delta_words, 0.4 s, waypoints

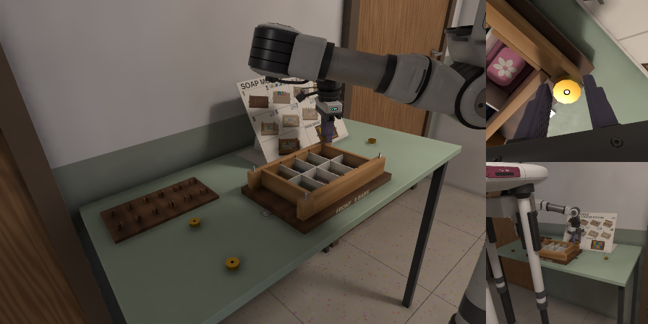R 245 358 891, 0 100 1, -7 -1 100, 35. Base. Camera 445, -3 44 90, 100 7 0

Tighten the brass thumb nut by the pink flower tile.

R right 0 ccw 27 close 22 B500500500
